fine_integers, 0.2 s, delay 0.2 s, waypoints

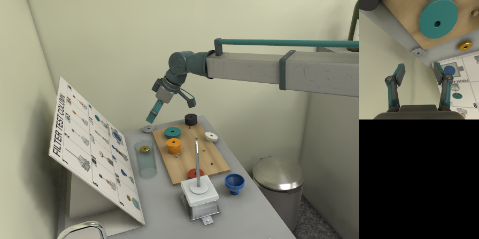R 777 627 74, 28 46 -84, -87 50 -2, 68. Camera -158 760 600, 84 -20 -51, -28 -96 -8
77665,62670,7394,-13192,22624,3666,6751

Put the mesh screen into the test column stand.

78647,63844,5394,-12260,22479,3989,6749
